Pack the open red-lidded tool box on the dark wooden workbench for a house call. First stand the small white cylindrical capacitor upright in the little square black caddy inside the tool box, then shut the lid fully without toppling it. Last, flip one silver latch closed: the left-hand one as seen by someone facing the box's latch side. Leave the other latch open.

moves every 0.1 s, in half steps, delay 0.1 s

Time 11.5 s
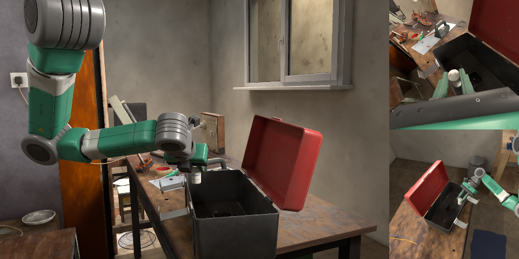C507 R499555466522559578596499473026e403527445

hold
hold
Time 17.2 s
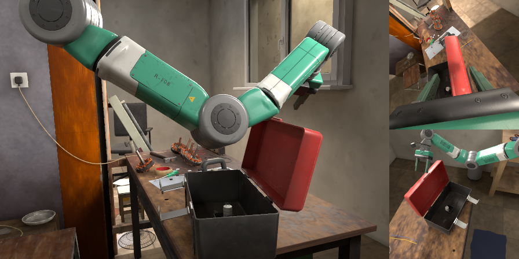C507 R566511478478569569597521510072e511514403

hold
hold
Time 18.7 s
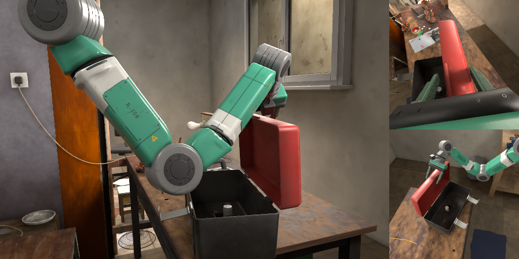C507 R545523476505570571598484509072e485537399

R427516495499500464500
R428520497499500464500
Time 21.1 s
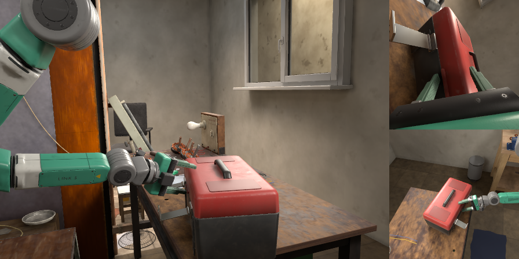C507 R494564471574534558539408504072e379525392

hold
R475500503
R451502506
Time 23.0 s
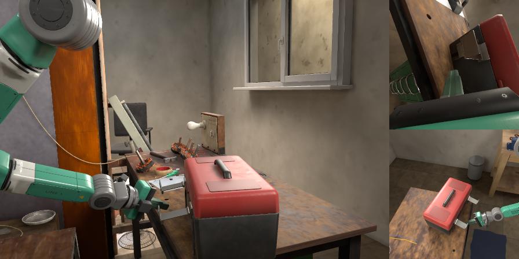C507 R474590484570543557549413505000e376523400

R487480556
R485464533
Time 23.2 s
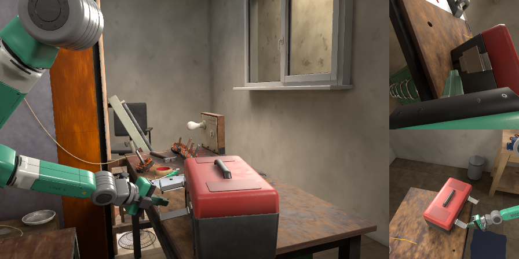C507 R473589491570543557549413505000e375522407

R487448513
R494440501
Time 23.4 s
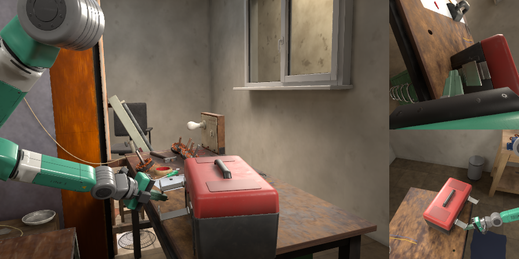C507 R472586495570543557550413505000e374519411

R503440502
R517440504
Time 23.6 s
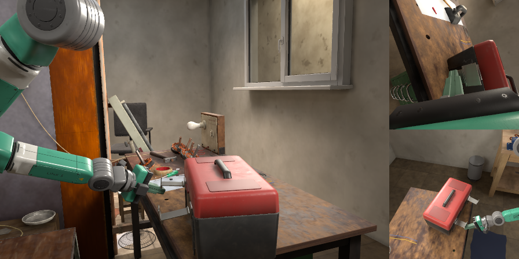C507 R470579495570543557550413505000e371515411

R525444502
R533452500
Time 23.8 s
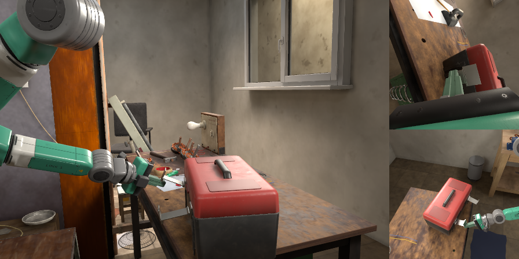C507 R472573495569544557550413505000e369512413

R538460496
R539470492
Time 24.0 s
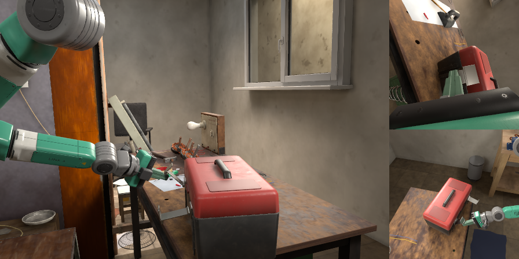C507 R475568495569543557550413505000e368511415

R535480490
R529490492
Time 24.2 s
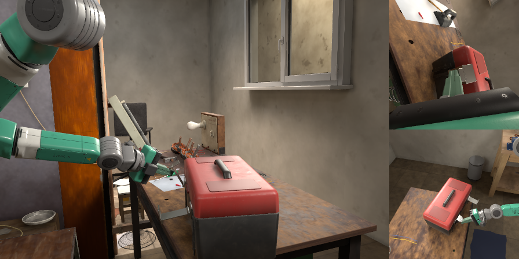C507 R479565494570543557550413505000e369512416

R525496497
R514500500
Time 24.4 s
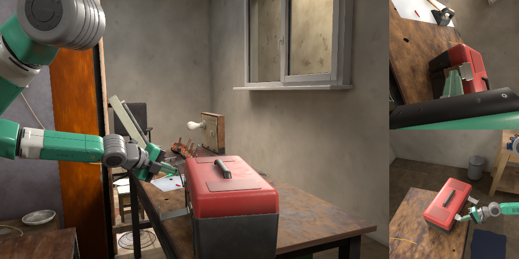C507 R482564494570543557550413505000e370513417

hold
hold
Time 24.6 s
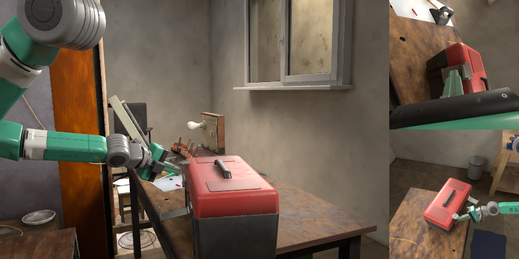C507 R484563494570543557550413505000e371514417

R500500500
hold
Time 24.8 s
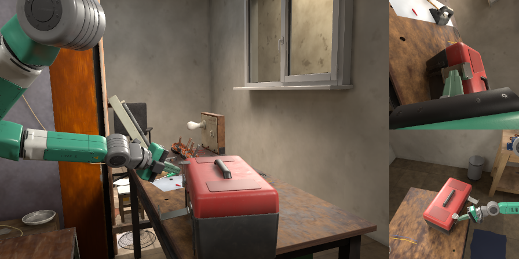C507 R484564494570543557550413505000e371514417

R487498499
R460494496
R437484495499500502500
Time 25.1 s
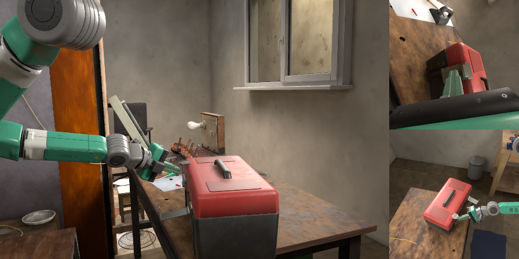C507 R483563494570543557549413505000e371514417

R426474493497500505500e453434484
R431464496495500508540e460446467
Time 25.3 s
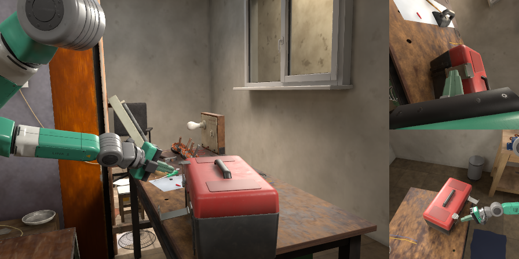C507 R475561493569544557550414506000e364505414

R441458495492500509540e476472449
R454454494491500511540e488492445
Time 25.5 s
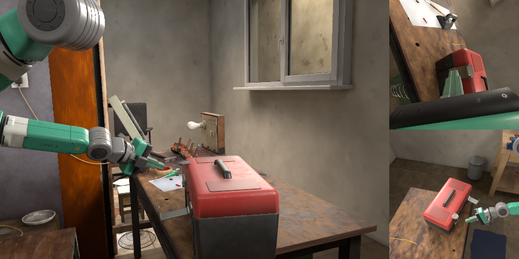C507 R469558492568547557553415507004e362503412

R461456494491500511540e493496452
R467460495491500511540e496496466
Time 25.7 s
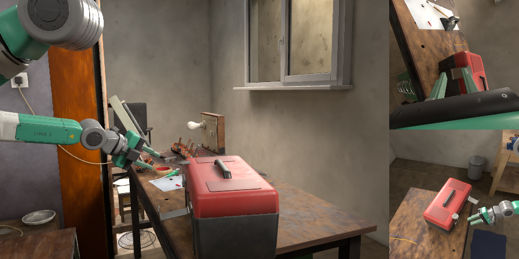C507 R463552491565552555556418511055e361501403

R474468495493500507540e496496476
R487484499497502505526e499500487
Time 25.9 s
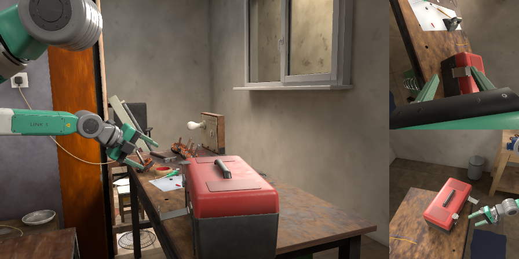C507 R460549491564555553559420513084e360501402

R496496500e500500496
R500500500500500500500
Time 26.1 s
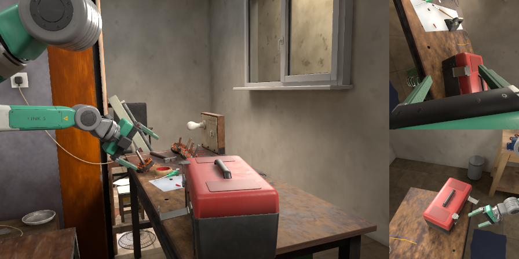C507 R459547491563558552561422513110e360501400

R500500500
hold
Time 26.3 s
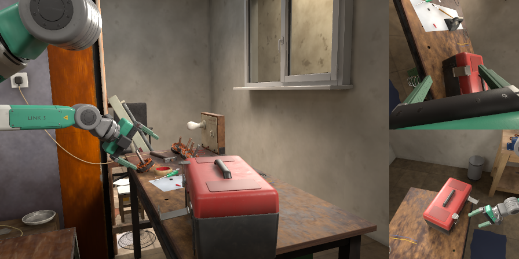C507 R458547491563558552560422514110e360501400

hold
hold
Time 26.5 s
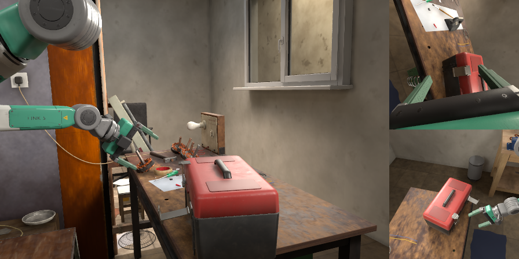C507 R459547491563558552560421514110e360501400

hold
hold
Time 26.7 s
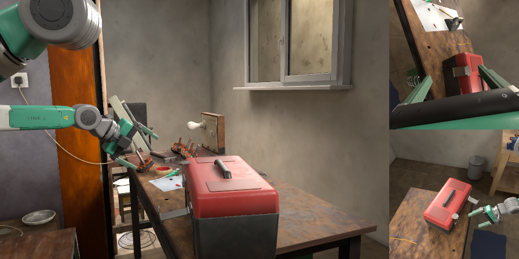C507 R459547491563558552560421514110e360501400

hold
hold
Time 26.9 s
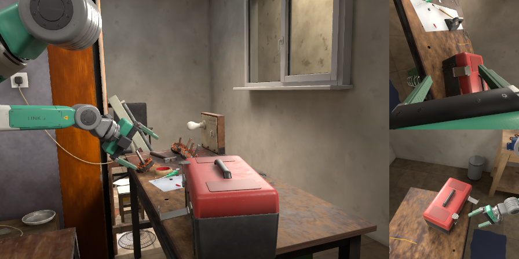C507 R459547491563558552560421514110e360501400

hold
hold
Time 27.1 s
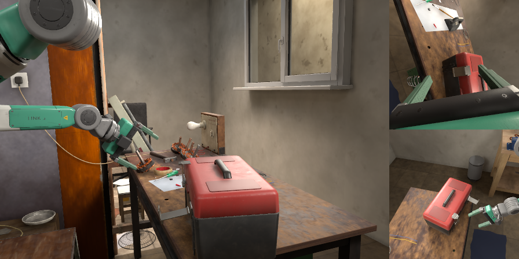C507 R459547491563558552560421514110e360501400

done
